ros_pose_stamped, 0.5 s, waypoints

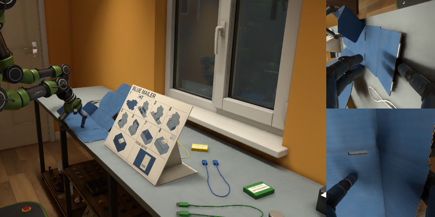R 382 -58 20, -1 14 -99, -100 8 2, 78, tips 0 -49 145, 12 47 146, -12 47 146. L 471 261 47, -7 -80 -60, 5 60 -80, 58, tips 0 38 146, 12 -37 146, -12 -37 146. Base. Camera -59 -1471 533, 56 78 -28, 82 -57 2
right_pose: {position: {x: 0.3823, y: -0.0579, z: 0.0205}, orientation: {x: -0.677, y: 0.732, z: 0.057, w: 0.044}}
right_gripper: {position: 0.0785}
right_thumb: {thumb_x: 0.0000, thumb_y: -0.0486, thumb_z: 0.1455}
right_index: {index_x: 0.0115, index_y: 0.0468, index_z: 0.1463}
right_middle: {middle_x: -0.0115, middle_y: 0.0470, middle_z: 0.1464}
left_pose: {position: {x: 0.4709, y: 0.2612, z: 0.0469}, orientation: {x: -0.036, y: -0.893, z: 0.448, w: 0.019}}
left_gripper: {position: 0.0585}
left_thumb: {thumb_x: 0.0000, thumb_y: 0.0381, thumb_z: 0.1460}
left_index: {index_x: 0.0115, index_y: -0.0375, index_z: 0.1464}
left_middle: {middle_x: -0.0115, middle_y: -0.0374, middle_z: 0.1463}
base: {forward: 0.0000, left: 0.0000, turn_left: 0.000}

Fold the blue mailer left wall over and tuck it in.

right_pose: {position: {x: 0.3807, y: -0.0567, z: 0.0105}, orientation: {x: -0.675, y: 0.734, z: 0.072, w: 0.028}}
right_gripper: {position: 0.0830}
right_thumb: {thumb_x: 0.0000, thumb_y: -0.0528, thumb_z: 0.1462}
right_index: {index_x: 0.0115, index_y: 0.0470, index_z: 0.1461}
right_middle: {middle_x: -0.0115, middle_y: 0.0472, middle_z: 0.1464}
left_pose: {position: {x: 0.4746, y: 0.2404, z: 0.0469}, orientation: {x: -0.036, y: -0.894, z: 0.446, w: 0.018}}
left_gripper: {position: 0.0625}
left_thumb: {thumb_x: 0.0000, thumb_y: 0.0416, thumb_z: 0.1457}
left_index: {index_x: 0.0115, index_y: -0.0405, index_z: 0.1464}
left_middle: {middle_x: -0.0115, middle_y: -0.0404, middle_z: 0.1463}
base: {forward: 0.0002, left: 0.0006, turn_left: 0.000}
